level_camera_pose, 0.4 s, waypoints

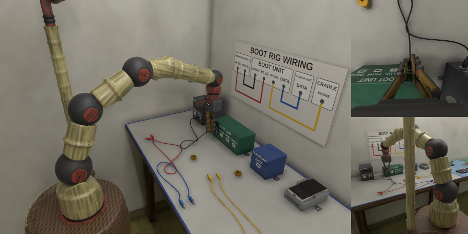R 176 649 1129, 0 100 0, -42 0 91, 10. Base. Camera 1529, -1 45 89, 100 2 0
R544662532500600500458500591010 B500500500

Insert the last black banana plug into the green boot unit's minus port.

R546662533502600501458500591000
